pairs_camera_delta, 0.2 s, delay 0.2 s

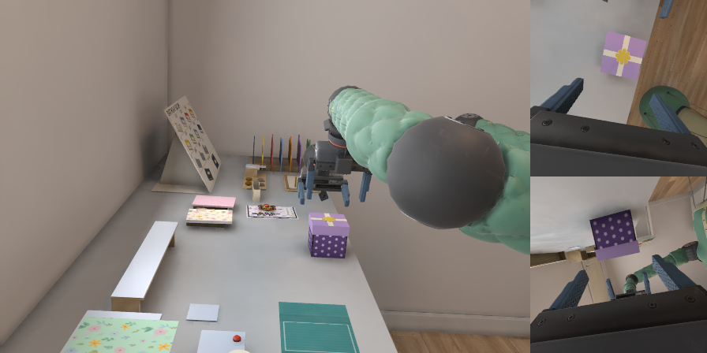R 153 61 1284, -1 55 -84, 100 5 2, 104. L 158 39 1110, -6 86 51, 100 5 3, 108. Base. Camera 490, 6 -96 -27

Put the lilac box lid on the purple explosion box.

done
